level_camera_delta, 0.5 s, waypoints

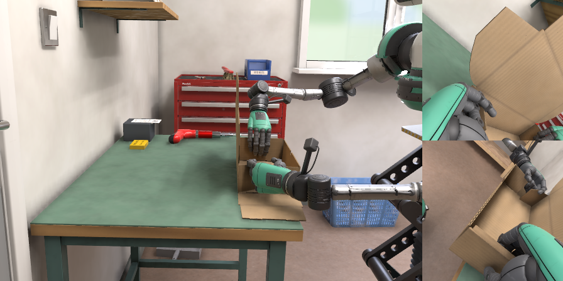R 181 337 1316, -1 100 0, 1 0 -100, 4, tips 16 41 120, 20 60 123, 4 61 123, -12 65 121, -28 66 110. L 146 296 1034, 4 4 100, 100 0 -4, 23, tips 23 -20 124, 17 -73 125, 7 -44 73, -10 -41 65, -21 -40 59. Base. Camera 1152, 0 22 97, 100 -2 0

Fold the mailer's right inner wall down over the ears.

R497504505500496500496t502523491i500479492m500490498r500496500l500494500 L500511498501500498505t492503500i497497500m500500500l500500500
